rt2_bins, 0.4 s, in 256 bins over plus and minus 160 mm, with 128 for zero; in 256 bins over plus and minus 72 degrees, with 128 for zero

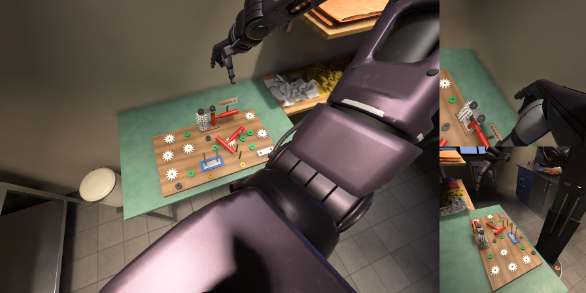R 437 -331 384, 0 0 -100, 100 0 0, 61, tips 13 -10 103, 13 89 104, 5 38 72, -9 36 75, -19 38 78. Base. Head -39 62. Camera 100 -44 712, 37 -30 -88, -64 -77 0

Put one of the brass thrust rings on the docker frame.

0 127 128 127 128 128 128 74 128 130 129 128 125 129 128 127 125 128 128 125 127 130 121 128 128 128 128 128
